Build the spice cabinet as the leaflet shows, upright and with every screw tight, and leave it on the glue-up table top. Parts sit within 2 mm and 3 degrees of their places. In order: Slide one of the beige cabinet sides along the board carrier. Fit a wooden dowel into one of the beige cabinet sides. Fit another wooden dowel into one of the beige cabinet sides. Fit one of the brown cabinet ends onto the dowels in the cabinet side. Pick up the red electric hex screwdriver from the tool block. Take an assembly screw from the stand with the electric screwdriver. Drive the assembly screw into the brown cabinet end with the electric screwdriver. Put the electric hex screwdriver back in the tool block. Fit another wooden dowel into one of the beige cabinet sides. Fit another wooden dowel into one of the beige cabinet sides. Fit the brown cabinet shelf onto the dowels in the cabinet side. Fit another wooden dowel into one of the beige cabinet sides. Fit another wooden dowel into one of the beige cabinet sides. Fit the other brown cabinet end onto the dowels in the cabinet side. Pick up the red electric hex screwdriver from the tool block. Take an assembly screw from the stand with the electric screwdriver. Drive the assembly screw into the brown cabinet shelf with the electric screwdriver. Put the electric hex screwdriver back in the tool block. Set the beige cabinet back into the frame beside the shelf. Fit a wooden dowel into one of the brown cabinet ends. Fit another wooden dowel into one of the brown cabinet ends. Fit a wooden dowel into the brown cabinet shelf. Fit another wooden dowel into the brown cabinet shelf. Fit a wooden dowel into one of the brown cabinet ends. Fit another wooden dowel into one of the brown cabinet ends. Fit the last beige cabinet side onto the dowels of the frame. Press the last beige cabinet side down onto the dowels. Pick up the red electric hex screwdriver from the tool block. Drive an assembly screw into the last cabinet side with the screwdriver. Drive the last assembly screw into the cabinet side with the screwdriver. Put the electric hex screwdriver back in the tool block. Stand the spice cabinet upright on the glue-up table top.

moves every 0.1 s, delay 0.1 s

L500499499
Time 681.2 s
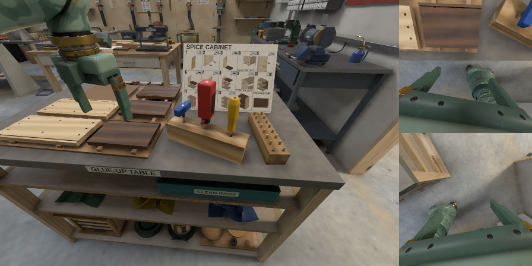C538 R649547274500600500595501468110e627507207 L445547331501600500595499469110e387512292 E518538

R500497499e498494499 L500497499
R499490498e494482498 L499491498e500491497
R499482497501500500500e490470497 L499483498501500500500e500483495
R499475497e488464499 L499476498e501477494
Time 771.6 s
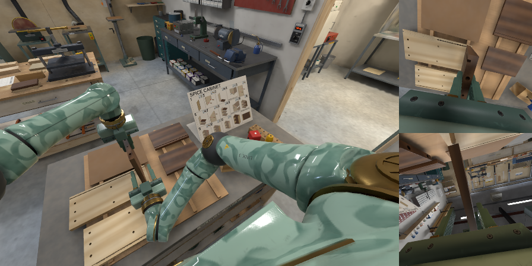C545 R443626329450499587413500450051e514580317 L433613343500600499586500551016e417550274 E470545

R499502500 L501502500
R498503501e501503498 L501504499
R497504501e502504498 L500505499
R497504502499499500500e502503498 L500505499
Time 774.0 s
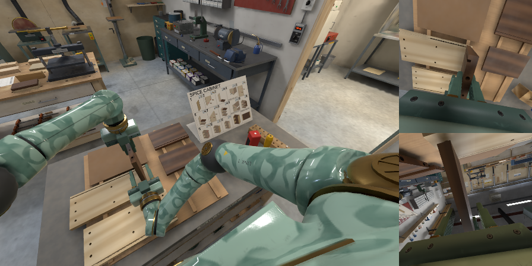C545 R438632335449499586414500449051e513583313 L433618343500600499587500550016e419553274 E470545

R488499518e497499499
R493500513
hold
hold
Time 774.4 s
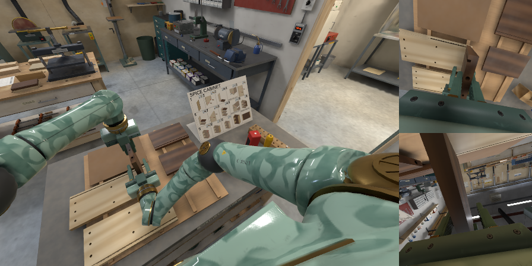C545 R434632340449499586414500449051e512583313 L433618343500600499587500550016e419553274 E470545

R500500499500500500460
R500499500500500500460
R500499499500500500460
R500499499500500500484
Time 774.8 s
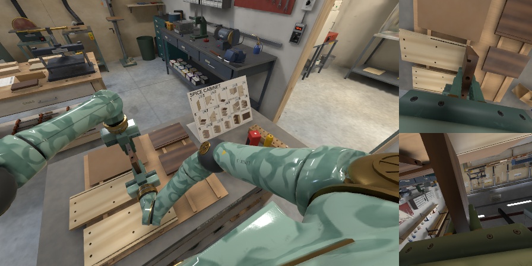C545 R434632340449500586414500449016e512583313 L433618343500600499586500550016e419553274 E470545

hold
hold
hold
hold
R500500498
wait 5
R500501498 L500500500
R500503498 L500503500
R500506498e503506496 L500505499
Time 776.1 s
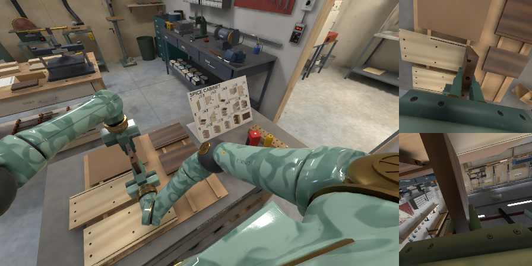C545 R434632340449500586414500449016e512583313 L433618344500600499587501550016e419553274 E470545

R500508498e504509495 L500508500
R500511498e503509494 L500510500
R500513499 L500512500
R500515499 L500514500
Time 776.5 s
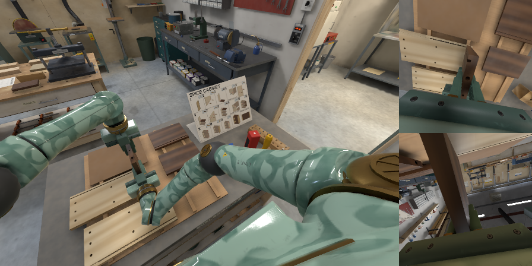C545 R434633341449499586414500449016e512585313 L433619344500600499586501550016e419554275 E470545

R501516499 L500515500
R501517499 L500516500
R500518499 L500518500
R500519499 L500518500
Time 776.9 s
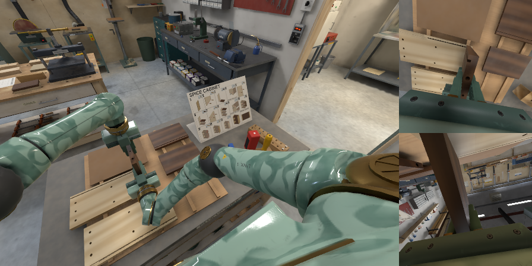C544 R433634341449499586414500449016e512586312 L432620344500600500587501550016e419555275 E470545

R498502503500500500500 L498502503
hold
hold
hold
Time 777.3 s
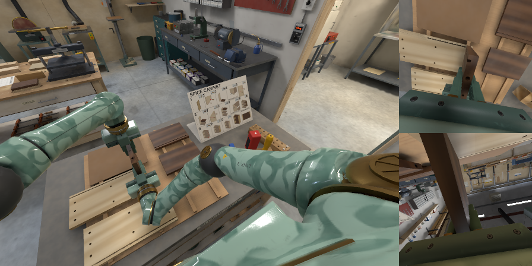C545 R434634341449499586414500449016e513586311 L433620344500600499586501550016e420554274 E470545

hold
hold
R500500500
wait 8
R500500500500500500524 L501501499500500500524
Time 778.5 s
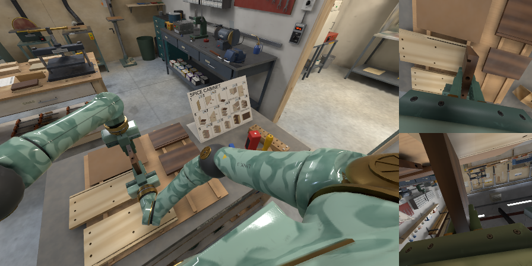C545 R434634341449499586414500449016e513586311 L433620344500600499586501550016e420554274 E470545

hold
hold
R500499499
R502499496 L500497499
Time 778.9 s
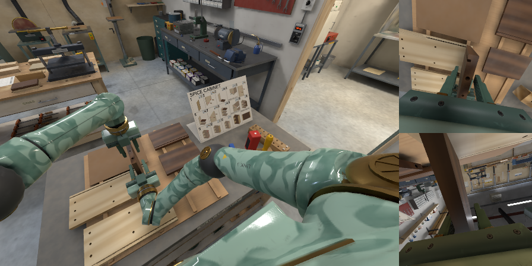C545 R434634341449499586414500449040e513586311 L433621344500600499587501550040e420555274 E470545

R507500489 L500490500
R512501479 L499480499
R518500470 L499469498501502500500
R524499466499500500500 L496464494502506501500
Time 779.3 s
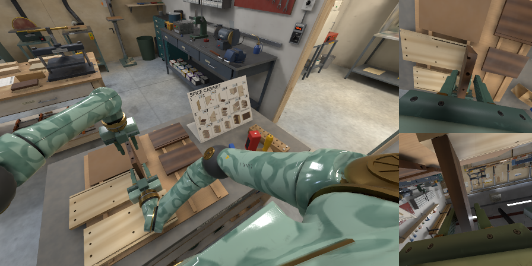C545 R438635333449499586414500449040e517589311 L432613344500600500587500549040e417551273 E470545

R531497470495502502500 L489465486504515504500
R537495483489505505500e532507511 L484477478505522506500
R545493502481507508500e542499521 L481495474505526507500
R549492517476509510540e551492527 L480511473504527508500
